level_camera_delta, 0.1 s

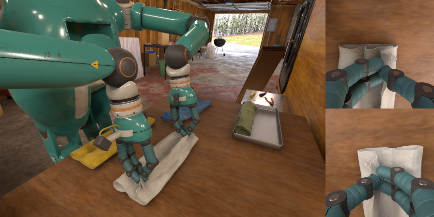R -38 296 297, 18 98 -11, -82 21 53, 0, tips 0 -6 146, 12 4 146, -12 5 147. L 86 297 488, 19 97 -13, 83 -23 -52, 0, tips 0 7 145, 12 -3 145, -12 -2 147. Base. Camera 1138, 1 41 91, 100 -3 0

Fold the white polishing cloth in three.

R496509502498499499500t500531480i500478487m500476486 L496509502499500498500t500472482i500519490m500523486 B500500500
